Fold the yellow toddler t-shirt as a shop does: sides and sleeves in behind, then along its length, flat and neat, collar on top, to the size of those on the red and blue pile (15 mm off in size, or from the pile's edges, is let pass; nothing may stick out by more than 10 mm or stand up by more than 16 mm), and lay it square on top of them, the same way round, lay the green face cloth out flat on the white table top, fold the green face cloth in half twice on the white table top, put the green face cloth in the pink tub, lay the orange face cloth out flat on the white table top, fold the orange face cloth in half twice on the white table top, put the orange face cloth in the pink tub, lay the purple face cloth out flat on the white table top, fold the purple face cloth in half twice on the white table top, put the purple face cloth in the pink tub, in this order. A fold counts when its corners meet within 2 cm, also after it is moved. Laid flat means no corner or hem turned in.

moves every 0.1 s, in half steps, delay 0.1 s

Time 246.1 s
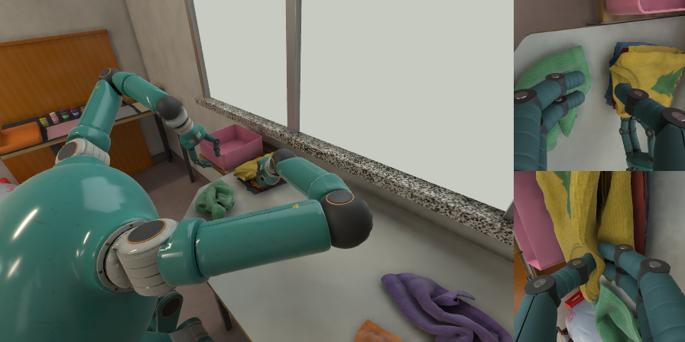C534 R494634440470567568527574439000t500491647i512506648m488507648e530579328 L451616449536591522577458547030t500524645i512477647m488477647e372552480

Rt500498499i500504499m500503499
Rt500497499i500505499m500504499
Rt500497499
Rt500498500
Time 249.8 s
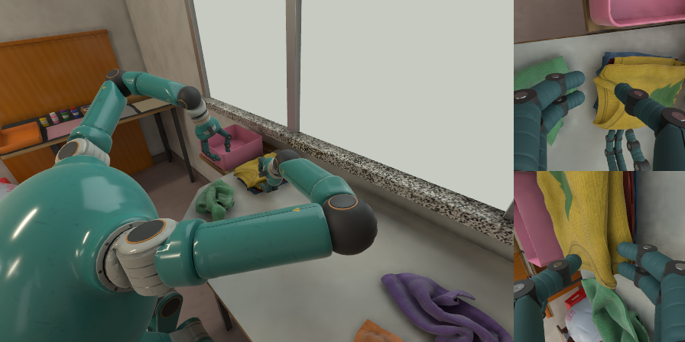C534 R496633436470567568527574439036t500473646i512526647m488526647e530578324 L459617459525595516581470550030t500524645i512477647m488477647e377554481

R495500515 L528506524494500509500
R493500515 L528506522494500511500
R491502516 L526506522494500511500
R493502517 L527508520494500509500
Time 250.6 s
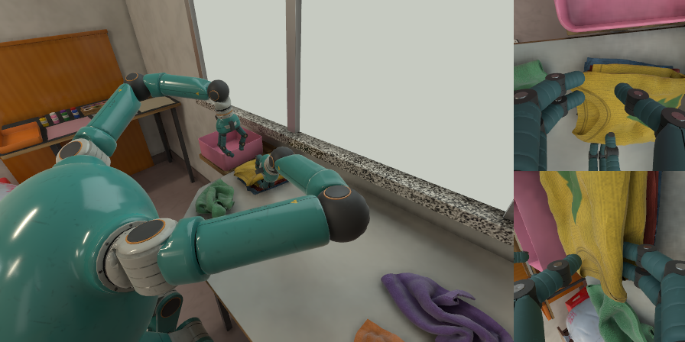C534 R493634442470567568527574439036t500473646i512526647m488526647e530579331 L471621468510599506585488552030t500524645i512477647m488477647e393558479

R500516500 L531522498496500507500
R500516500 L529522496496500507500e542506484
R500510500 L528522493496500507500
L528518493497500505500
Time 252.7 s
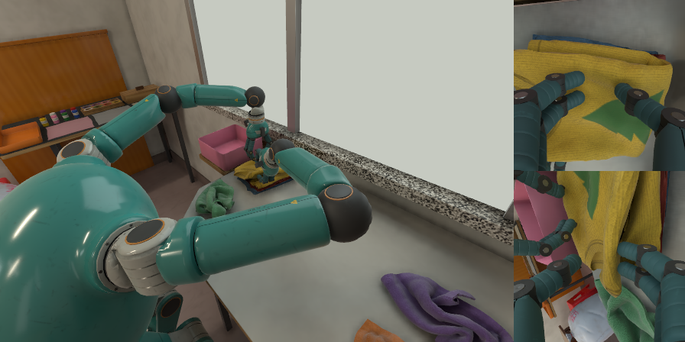C534 R494626441470567568527574439036t500473646i512526647m488526647e530576329 L493631471500600500585500552030t500524645i512477647m488477647e419567469

R511490474 L500518500
R512490472 L500516500
R511490476 L500514500
R509490484 L500510500
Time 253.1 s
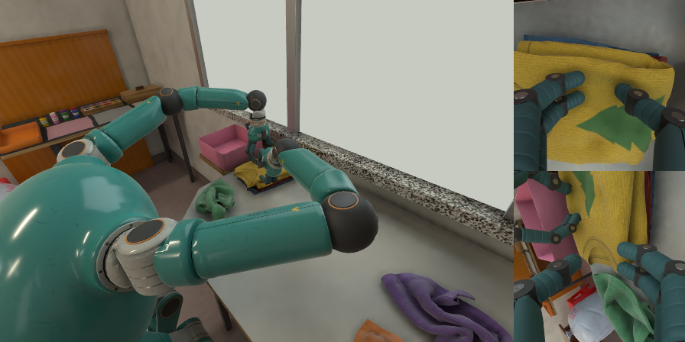C534 R496624435470567568527575439036t500473646i512526646m488526647e530575323 L494634472500600500585500552030t500524645i512477647m488477647e420569469

R504494491 L498506502
L497502505
L496500507
L497500505
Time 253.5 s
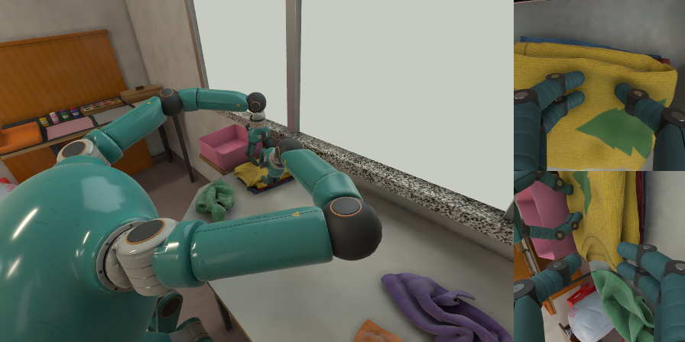C534 R497622433470567568527574439036t500473646i512526646m488526647e530575320 L494635472500600500585500552030t500524645i512477647m488477647e420570469

L497500505
L497500505
L497500504
hold
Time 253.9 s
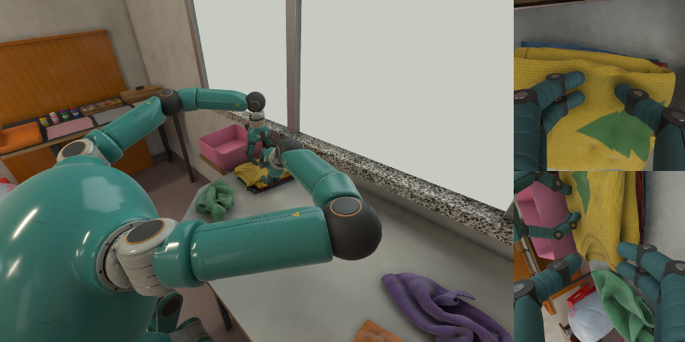C534 R497622433470567568527574439036t500473646i512526646m488526647e530575320 L493635473500600500585500552030t500524645i512477647m488477647e419570470

hold
R502500502496506501500 L500496500
R501500504491512502500e496478511 L500492500
R501498506489516504500 L500486502
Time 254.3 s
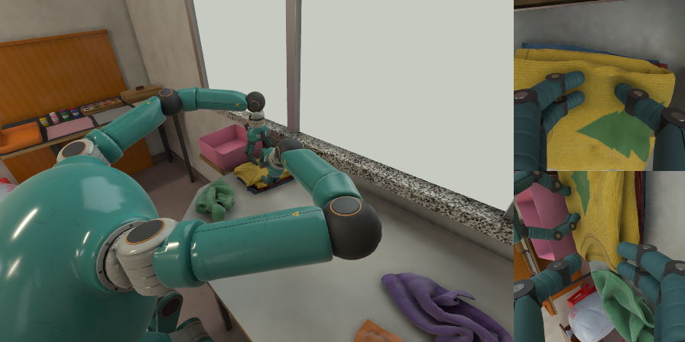C534 R498622433471567568526574438036t500473646i512526646m488526647e530575320 L493635474500600500585500552030t500524645i512477647m488477647e419570470

R501498506489518504500t500501500 L500480500
R501498506487520504500 L500472500
R501500506485522505500 L500472500
R500500508485522505500 L496476499
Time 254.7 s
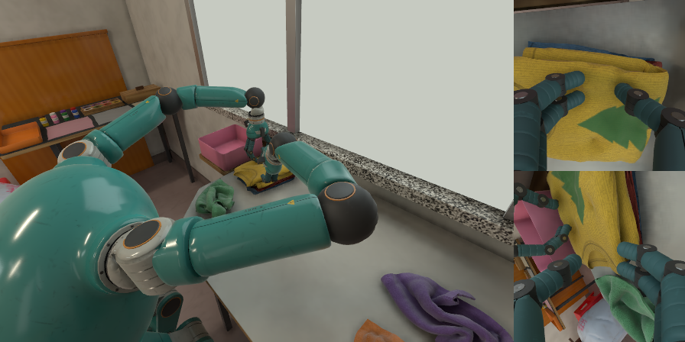C534 R498622434478572565515569429036t500473646i512526646m488526647e529570324 L493631474500600500585500552030t500524645i512477647m488477647e418568470

R502498511485524505500t500501500i500499500m500499500 L492484498
R500498510485526505500t500501500 L488484500
R500498508483526505500t500499500 L486480499
R502498511482526507500t500499500 L486480499
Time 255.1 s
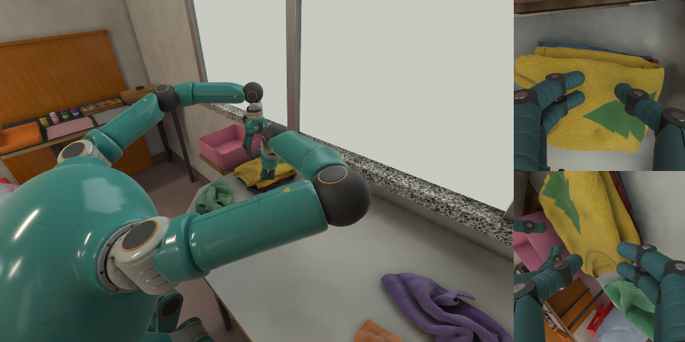C534 R498622436487579560498560420034t500474645i512525646m488525647e527566330 L491627473500600500585500552030t500524645i512477647m488477647e417566470

R502498511482526507500t500501500 L488482500e487480502
R502498511480528506500t500501500 L490484500e489484502
R502498511480530506500 L490484500
R502500513480528506500
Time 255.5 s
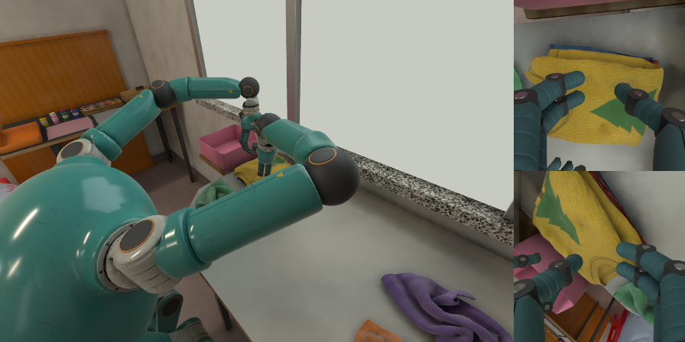C534 R499622438495586550479548415034t500474645i512525646m488525647e525562338 L488622473500600500585499552030t500524645i512477647m488477647e414562471

R502500513480528506500t500501500
R502498511480528506500i500499500m500499500
R502498511480528506500
R502498511482528507500
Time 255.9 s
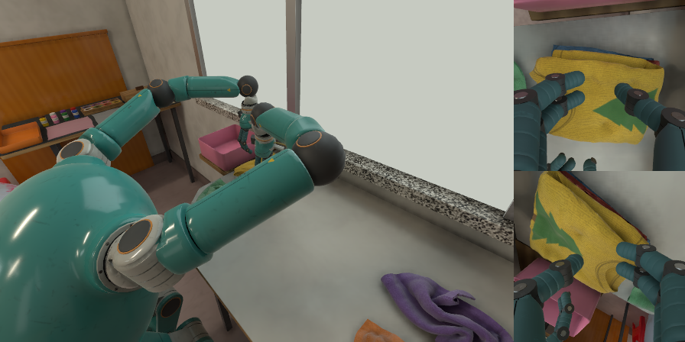C534 R500622440500593538458534416033t500475645i512525646m488525647e522559347 L488621473500600500585500552030t500524645i512477647m488477647e413562471

R502498513483528505500 L500500500
R502500511483528505500
R502500511482526507500
R502498511482524507500
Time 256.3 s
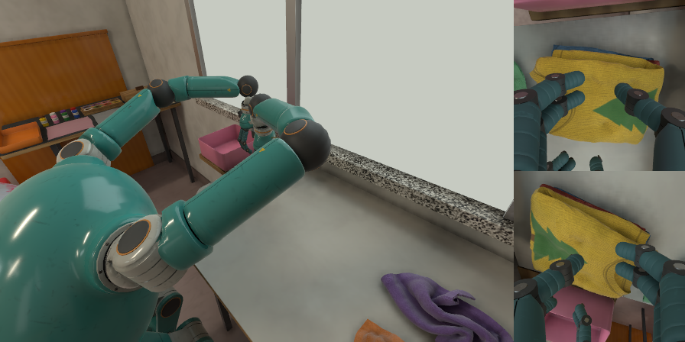C534 R501621443503597524439521423032t500475645i512524646m488524647e518558356 L488621473500600500585500552030t500524645i512477647m488477647e413562471

R502498511485524505500
R502500509485524503500i500499500m500499500
R504500509485522503500
R504500509487520506500
